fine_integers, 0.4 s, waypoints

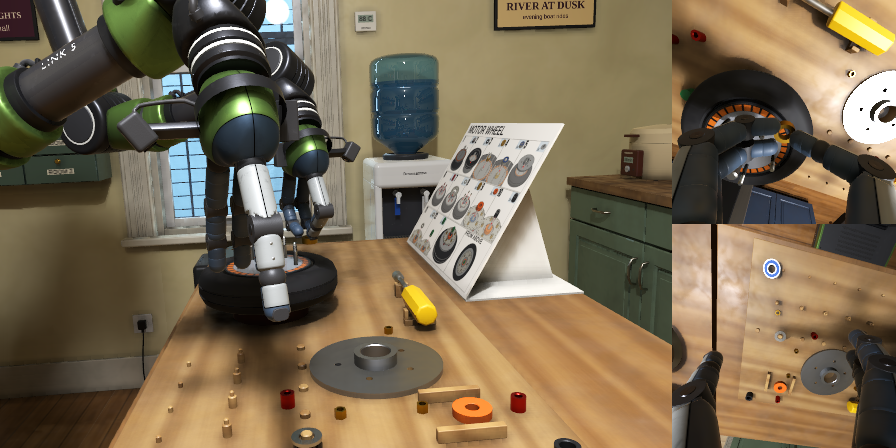R 448 -368 169, 0 0 -100, -31 95 0, 126, tips 0 -75 146, 12 74 147, -12 74 147. L 506 -41 126, 1 0 -100, 34 -94 0, 9, tips 0 14 129, 12 -12 130, -12 -13 131. Base. Camera 486 -800 284, 7 98 -18, 100 -8 -4
44838,-36799,16859,4890,-31025,-22,12610,0,-7487,14558,1152,7369,14671,-1151,7370,14671,50585,-4116,12587,30931,5412,128,906,0,1387,12925,1152,-1200,13050,-1151,-1260,13078,0,0,0

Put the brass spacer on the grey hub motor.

44830,-36787,16869,4890,-31022,-7,12610,0,-7483,14560,1151,7360,14675,-1151,7360,14675,44764,-1077,15887,30018,9322,42,0,0,1087,12782,1151,-975,12944,-1151,-1070,12955,-4,14,4
